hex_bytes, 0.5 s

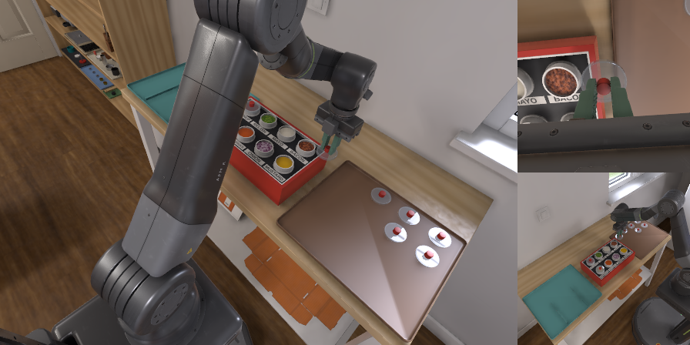R 234 551 560, 0 100 0, 69 -1 -72, 16. Base. Camera 689, 5 77 64, 100 -7 0

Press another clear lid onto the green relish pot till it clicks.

7CE1E1730800800800EC9800800800
